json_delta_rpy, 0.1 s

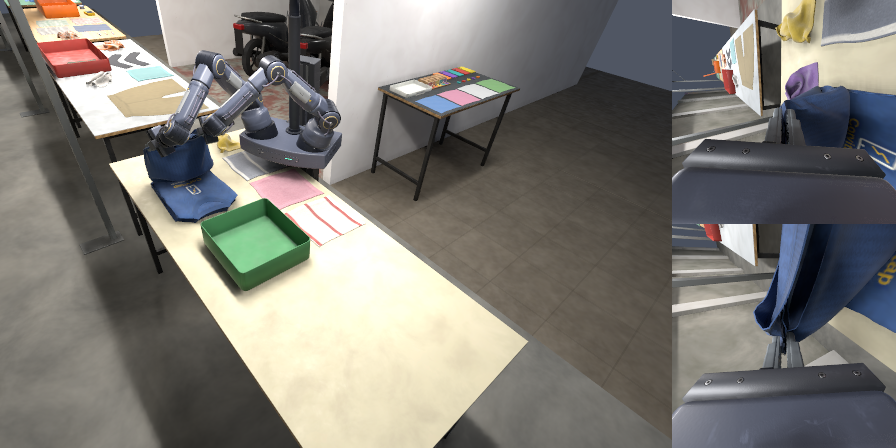R 539 -395 258, -16 -83 -54, 10 53 -84, 7. L 336 -274 257, -52 -66 -54, 34 42 -84, 6. Base. Camera 1594 711 1045, -74 -20 -64, -32 94 8

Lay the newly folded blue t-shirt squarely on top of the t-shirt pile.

{"right": {"position": {"x": 3.9, "y": 5.4, "z": -6.1}, "grip": 0.04}, "left": {"position": {"x": 3.8, "y": 4.9, "z": -5.1}, "grip": 0.04}}
